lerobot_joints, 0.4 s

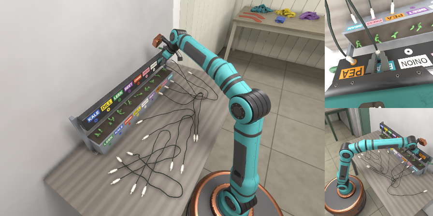R joints 14 14 73 16 68 -35, 878 -158 238, 46 14 -88, -30 95 0, 11. Camera 127 497 833, 53 -45 -72, -66 -75 -2
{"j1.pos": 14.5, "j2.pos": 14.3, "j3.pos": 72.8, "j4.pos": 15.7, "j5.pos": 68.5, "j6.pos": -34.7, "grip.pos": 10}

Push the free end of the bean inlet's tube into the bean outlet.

{"j1.pos": 14.6, "j2.pos": 14.3, "j3.pos": 72.6, "j4.pos": 15.9, "j5.pos": 69.4, "j6.pos": -35.1, "grip.pos": 26}
